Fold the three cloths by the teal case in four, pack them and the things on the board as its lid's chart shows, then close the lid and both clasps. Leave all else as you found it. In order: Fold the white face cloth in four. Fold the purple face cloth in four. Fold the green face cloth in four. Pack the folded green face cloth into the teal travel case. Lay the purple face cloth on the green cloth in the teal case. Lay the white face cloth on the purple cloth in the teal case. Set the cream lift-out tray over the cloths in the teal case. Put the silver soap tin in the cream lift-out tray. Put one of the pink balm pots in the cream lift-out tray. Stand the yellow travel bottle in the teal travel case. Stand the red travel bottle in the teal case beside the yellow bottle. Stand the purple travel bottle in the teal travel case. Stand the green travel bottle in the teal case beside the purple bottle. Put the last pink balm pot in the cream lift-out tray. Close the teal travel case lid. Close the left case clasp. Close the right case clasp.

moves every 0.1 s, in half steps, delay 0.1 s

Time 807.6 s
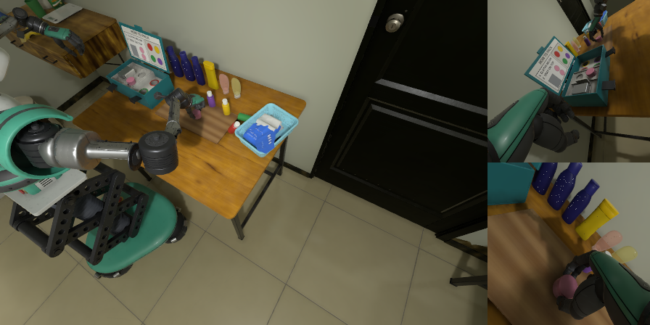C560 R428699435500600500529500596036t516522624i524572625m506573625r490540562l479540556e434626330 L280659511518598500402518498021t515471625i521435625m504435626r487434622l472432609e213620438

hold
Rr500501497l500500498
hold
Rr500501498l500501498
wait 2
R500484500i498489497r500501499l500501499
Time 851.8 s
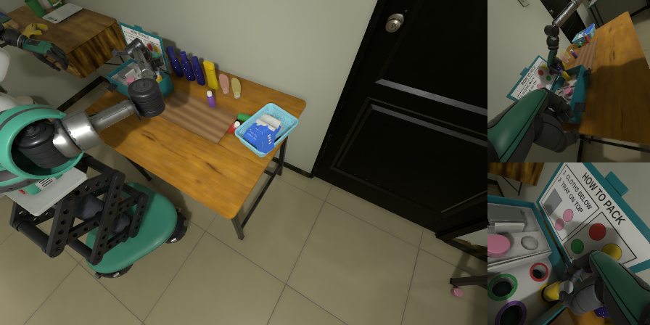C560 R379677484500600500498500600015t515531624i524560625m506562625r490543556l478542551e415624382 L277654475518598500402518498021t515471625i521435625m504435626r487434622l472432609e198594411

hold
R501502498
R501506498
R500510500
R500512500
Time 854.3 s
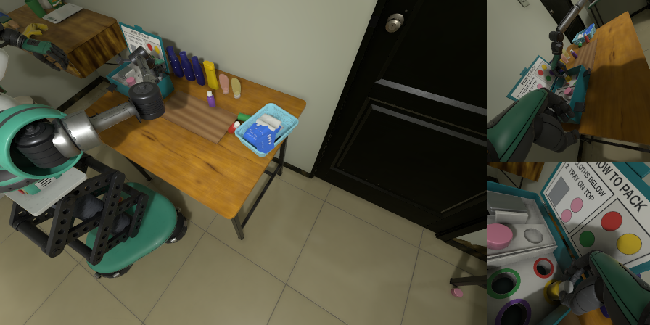C560 R379686484501600500498500600014t515531624i523560625m506562625r490543556l478542551e414627382 L277654475518598500402518498021t515471625i521435625m504435626r487434622l472432609e198594411

R502500496513500501500t500499500i500501500m500501500
R500500496513500501500t500499500i500501500m500501500
R500500496511500500500t500498500i500502500m500502500
R500500496511500500500t500498500i500502500m500502500
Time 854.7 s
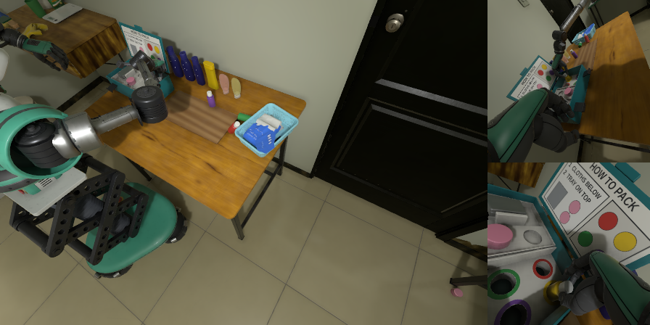C560 R379686484500600508498492600018t515529624i524562625m506564626r490543556l478542551e416628379 L277654475518598500402518498021t515471625i521435625m504435626r487434622l472432609e198594411

Rt500495500i500507500m500505499r500499502l500499501
Rr500500504l501497503
Rt500498500r500499504l500499504
Rr500497504l500499503
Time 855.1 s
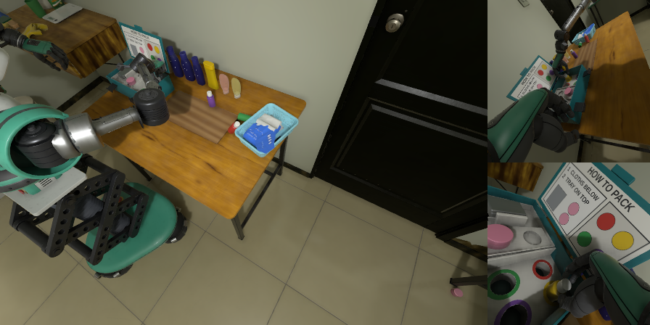C560 R379686483500599512498488599028t515525624i524568625m506568625r490543559l478540553e417629377 L277654475518598500402518498021t515471625i521435625m504435626r487434622l472432609e198594411

R501498498m501501501r500497504l500501504
R501482498r500499505l501499504
R499464497l501499504
R499448493r500500502
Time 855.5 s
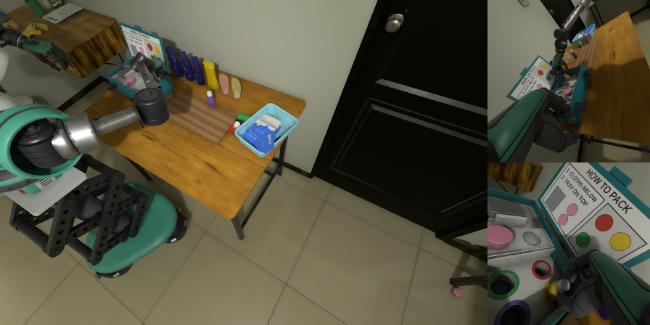C560 R379683483500599512498488599029t515525624i524569625m507569626r490540564l478539558e418629377 L277654475518598500402518498021t515471625i521435625m504435626r487434622l472432609e198594411

R501444487499502502500r500500501
R512448477499506502500e519472480
R520462467497508503500
R517478475
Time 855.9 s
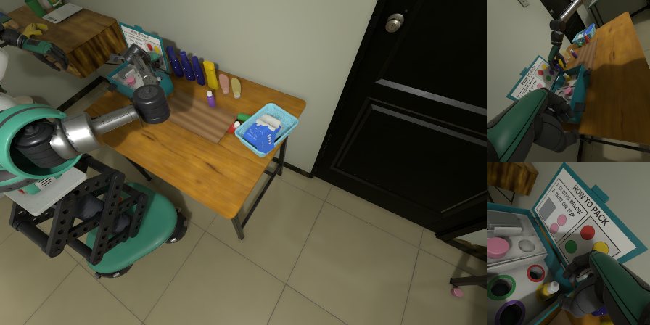C560 R380673480499599512501488599029t515525624i524569625m507569626r490540566l479539559e420624375 L277654475518598500402518498021t515471625i521435625m504435626r487434622l472432609e198594411

hold
hold
hold
hold
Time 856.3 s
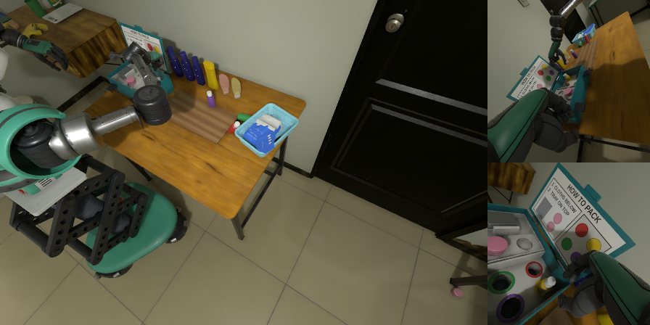C560 R382671477499599511502489599029t515525624i524569625m507569626r490540566l479539559e422623372 L277654475518598500402518498021t515471625i521435625m504435626r487434622l472432609e198594411

R522488473500502500500t500497500i500503500m500502500
R545478450499506502500t500495500i500504500m500504500
R559476438498508504500i500504500
R558484440496508505500
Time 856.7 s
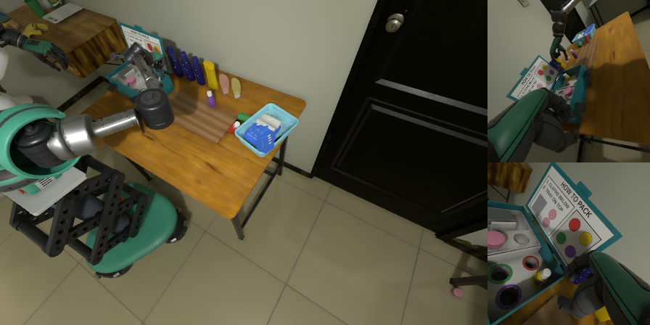C560 R388669471498599511505489599035t515522624i524572625m507572626r490540566l479539559e425622367 L277654475518598500402518498021t515471625i521435625m504435626r487434622l472432609e198594411

R556490445496510505500e527488437
R553496451498510504500
R554496454498510504500
R557498453498510506500
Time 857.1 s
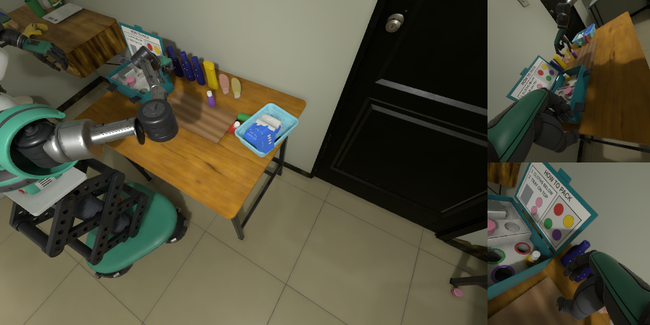C560 R399667460496599510512491599038t515520624i524573625m507573626r490540566l479539559e431620354 L277654475518598500402518498021t515471625i521435625m504435626r487434622l472432609e198594411

R557498453498510506500
R558498455498510506500
R558498455498510506500
R558498455498510504500
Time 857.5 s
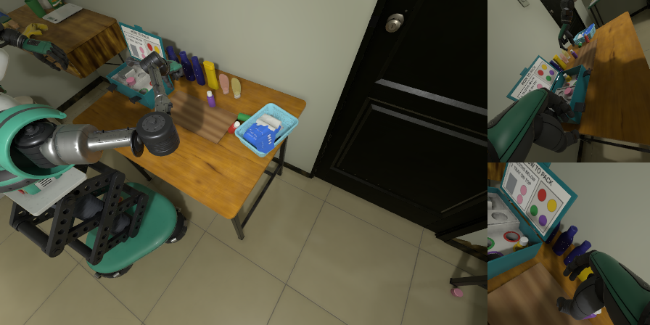C560 R413666449492599509520493598038t515520624i524573625m507573626r490540566l479539559e434620338 L277654475518598500402518498021t515471625i521435625m504435626r487434622l472432609e198594411

R559498453498510504500
R560498456498510506500
R562498457498510506500e499488452
R562500457498510504500e497486455
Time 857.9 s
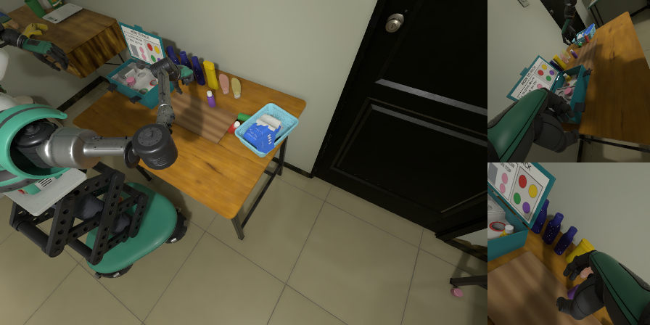C560 R423666441490599508527495596038t515520624i524573625m507573626r490540566l479539559e434619330 L277654475518598500402518498021t515471625i521435625m504435626r487434622l472432609e198594411

R563498455498510504500
R562500457498510506500
R562498457498510506500
R561500459498510504500
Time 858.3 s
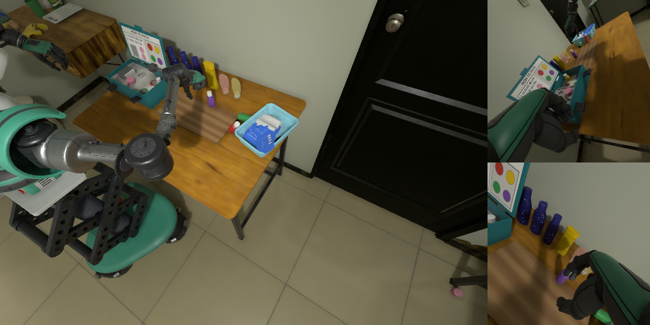C560 R436666432487599508534497594038t515520624i524573625m507573626r490540566l479539559e434617321 L277654475518598500402518498021t515471625i521435625m504435626r487434622l472432609e198594411

R561500459498510504500
R563500459498510504500
R564500457498510504500
R566502456500510504500
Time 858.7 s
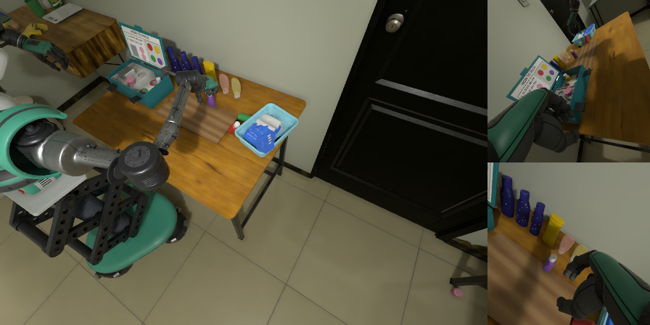C560 R449666423485599508541499591038t515520624i524573625m507573626r490540566l479539559e432616314 L277654475518598500402518498021t515471625i521435625m504435626r487434622l472432609e198594411

R570504454500510504500
R574506453503510503500
R574510453503510503500
R574516453501510503500
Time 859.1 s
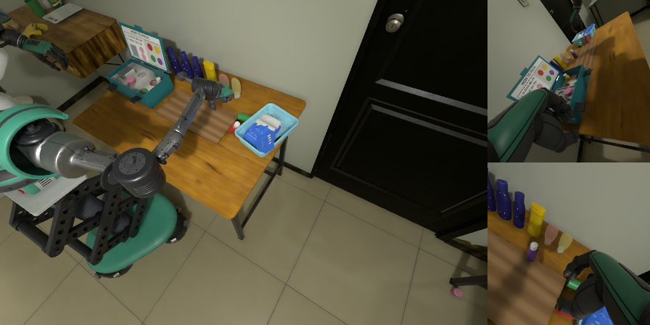C560 R464667414482598510547499588038t515520624i524573625m507573626r490540566l479539559e431616309 L277654475518598500402518498021t515471625i521435625m504435626r487434622l472432609e198594411

R568520457501510503500
R559522464501510503500
R544526473503508503500
R529530482501508503500
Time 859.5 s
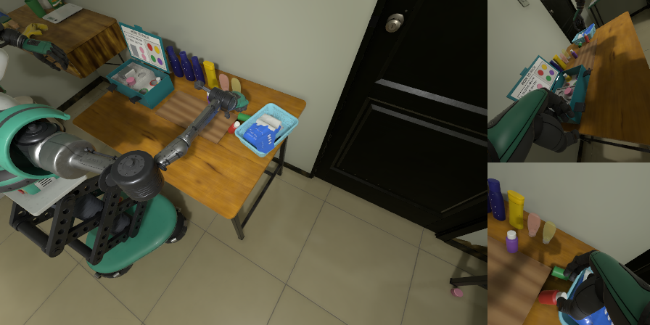C560 R477671406481597513553499585038t515520624i524573625m507573626r490540566l479539559e430616307 L277654475518598500402518498021t515471625i521435625m504435626r487434622l472432609e198594411

R515536489
R506536496500502500500
R503524499
hold
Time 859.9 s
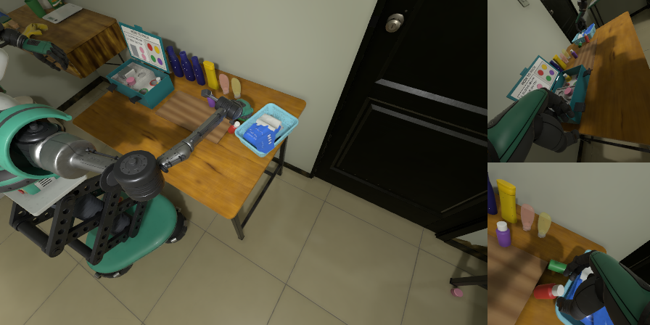C560 R480679404480597514555500583038t515520624i524573625m507573626r490540566l479539559e430617308 L277654475518598500402518498021t515471625i521435625m504435626r487434622l472432609e198594411

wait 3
R498500499
R497504501
R497508501
R497512501
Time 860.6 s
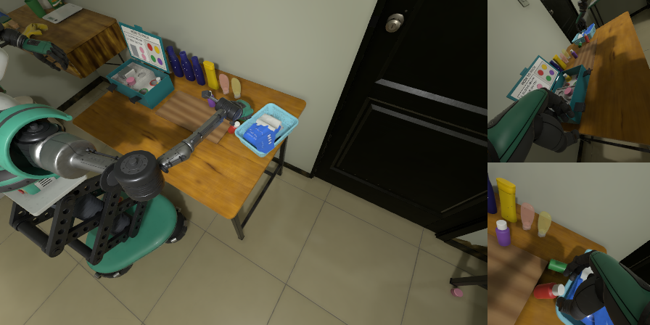C560 R480679404480597514555499583038t515520624i524573625m507573626r490540566l479539559e430617308 L277654475518598500402518498021t515471625i521435625m504435626r487434622l472432609e198594411

R498512499
R497512501
R499510502
R497510501
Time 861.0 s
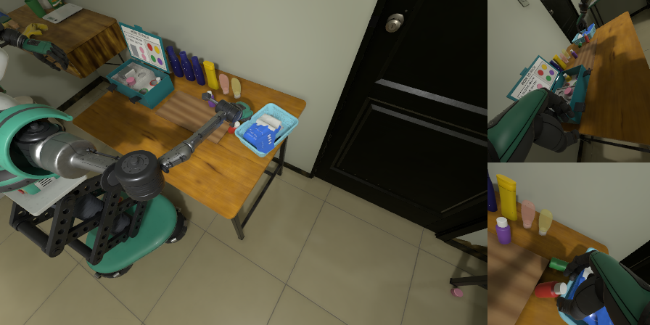C560 R479682404480597514555500583038t515520624i524573625m507573626r490540566l479539559e430617308 L277654475518598500402518498021t515471625i521435625m504435626r487434622l472432609e198594411

R497510501
R497512501
R498512499499502502500
R498510499
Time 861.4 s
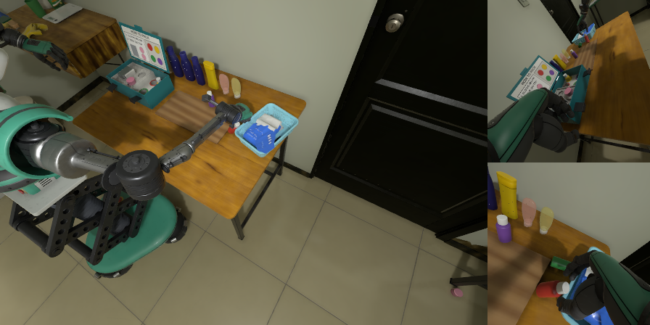C560 R479684404480597514555500583038t515520624i524573625m507573626r490540566l479539559e431618309 L277654475518598500402518498021t515471625i521435625m504435626r487434622l472432609e198594411

R497510501500500500500
R499510502
R499508502
hold
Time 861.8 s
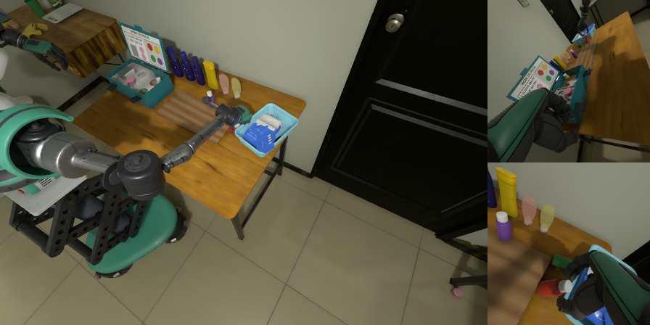C560 R479687404480597514556500583038t515520624i524573625m507573626r490540566l479539559e431618309 L277654475518598500402518498021t515471625i521435625m504435626r487434622l472432609e198594411

hold
hold
Rt500505500i500495500m500495500
Rt500510500i500490500m500489500
Rt500512500i500488500m500488500
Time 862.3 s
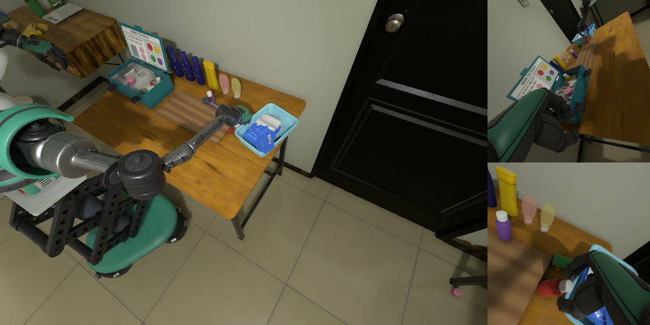C560 R478687404480597514556500583033t515523624i524571626m507570626r490540566l479539559e431618309 L277654475518598500402518498021t515471625i521435625m504435626r487434622l472432609e198594411

Rt501506499i500497499m499497499
Rt502517495i499492497m499492496r500500498l500501498
Rt503527489i498488495m499486493r500500497l501500497
Rt503530487i498485495m499483492l501500497
